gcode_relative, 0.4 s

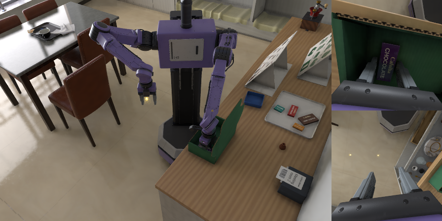R 403 -212 187, 0 1 -100, 0 100 1, 59. L 596 107 15, 0 0 -100, -84 54 0, 48. Base. Camera 1453 -12 1174, -70 -7 -71, -5 100 -6

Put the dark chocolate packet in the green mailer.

T2 G91 G1 X-3.2 Y2.1 Z59.4 A0.1 B0.0 C0.3 S48.0
